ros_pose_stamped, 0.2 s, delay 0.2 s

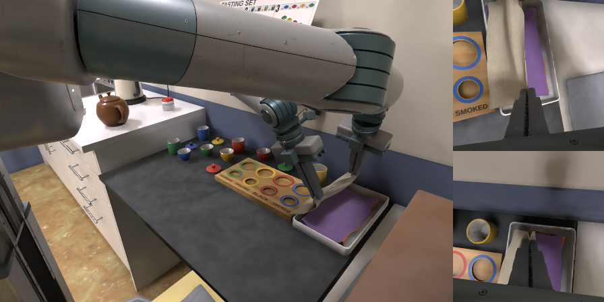R 825 -121 894, 25 22 -94, 30 -94 -14, 2. L 639 -163 895, 33 -29 -90, 26 -89 38, 3. Base. Camera 187 -599 1331, 36 82 -45, 91 -42 -4
right_pose: {position: {x: 0.8252, y: -0.1212, z: 0.8940}, orientation: {x: -0.975, y: -0.139, z: -0.143, w: 0.094}}
right_gripper: {position: 0.0025}
left_pose: {position: {x: 0.6387, y: -0.1633, z: 0.8951}, orientation: {x: 0.961, y: 0.162, z: 0.143, w: 0.173}}
left_gripper: {position: 0.0026}
base: {forward: 0.0000, left: 0.0000, turn_left: 0.000}

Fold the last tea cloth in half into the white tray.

right_pose: {position: {x: 0.8327, y: -0.1431, z: 0.8784}, orientation: {x: -0.974, y: -0.148, z: -0.153, w: 0.081}}
right_gripper: {position: 0.0041}
left_pose: {position: {x: 0.6460, y: -0.1897, z: 0.8826}, orientation: {x: 0.956, y: 0.172, z: 0.146, w: 0.188}}
left_gripper: {position: 0.0051}
base: {forward: -0.0001, left: 0.0000, turn_left: -0.001}
